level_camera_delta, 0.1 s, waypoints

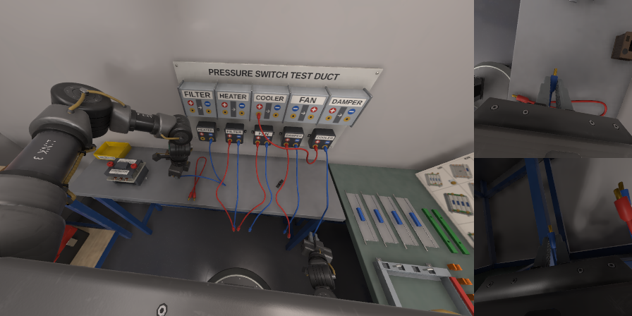R 365 819 219, 31 52 80, -93 0 36, 12. L -276 612 427, -30 95 4, 11 -1 99, 12. Base. Head 6 49. Camera 1531, 0 75 66, 100 0 0

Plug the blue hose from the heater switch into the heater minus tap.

R480378485512514550488 L520396443524419469488 B500500500 E497499
